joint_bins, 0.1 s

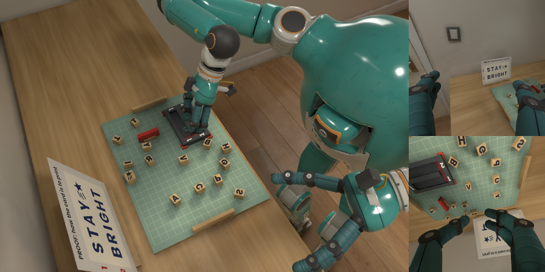R joints 94 85 -44 138 87 -101 10, 423 -251 201, 41 -12 -90, 41 91 6, 26, tips 0 -21 143, 12 22 145, -12 22 145. L joints 79 76 -14 130 -109 66 -50, 519 135 382, 77 -54 -35, -58 -82 0, 126, tips 0 75 145, 12 -74 147, -12 -74 147. Torso joints 419. Base. Camera 760 251 904, -38 -49 -78, -75 66 -5

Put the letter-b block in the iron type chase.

127 126 125 130 127 124 93 79 128 128 128 128 128 128 128 128 128 128 128 128 128 128 128 128 255 128 128 128 128 128 128 128 128 128 128 128 128 128
